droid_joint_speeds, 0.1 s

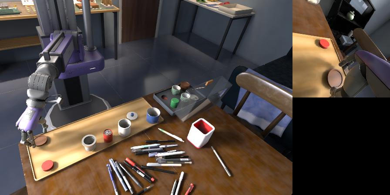R joints 24 96 58 -16 -63 27, 624 -290 36, 0 0 -100, 67 -74 0, 60, tips 15 10 122, 24 85 123, 6 85 123, -8 31 78, -18 32 70. Torso joints 429. Base. Camera 1216 -217 682, -61 47 -64, 54 84 10

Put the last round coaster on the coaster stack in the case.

[0.01, -0.10, -0.005, -0.01, 0.10, 0.02, 0.36, 0.000, 0.000, 0.000, 0.000, 0.000, 0.000, 0.000, -0.011, 0.000, 0.000, 0.000, 0.000, 0.000, 0.000, 0.000, 0.000, 0.000, 0.000, 0.00]
